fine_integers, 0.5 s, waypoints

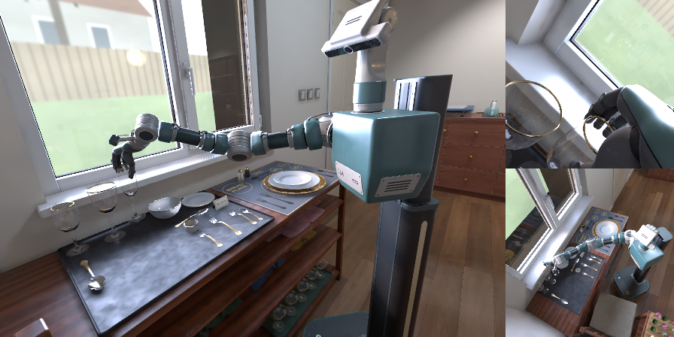R 804 -289 998, 21 -16 -97, 79 -56 26, 49, tips 16 14 124, 21 77 125, 4 79 125, -13 73 121, -27 75 109. Base. Camera 434 586 1245, -11 -95 -31, -99 13 -7
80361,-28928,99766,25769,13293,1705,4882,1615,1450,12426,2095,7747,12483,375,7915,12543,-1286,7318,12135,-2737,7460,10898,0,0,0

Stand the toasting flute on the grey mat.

80334,-28960,101650,25763,13287,1684,3397,1415,2847,12226,2074,7231,12419,407,7167,12397,-1271,7259,12187,-2731,7444,10897,-9,6,0
